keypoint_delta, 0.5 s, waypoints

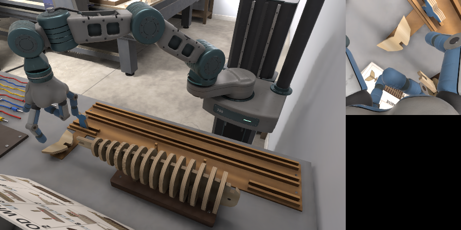R -333 458 515, 0 100 0, 93 0 -38, 84, tips 0 -126 136, 65 0 158, 0 -23 98, -66 0 158. Base. Camera 578, 2 63 78, 100 -3 0

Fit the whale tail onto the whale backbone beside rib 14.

R501499501503499499495499502t500500500i500500500m500500501r500500500 B515500491
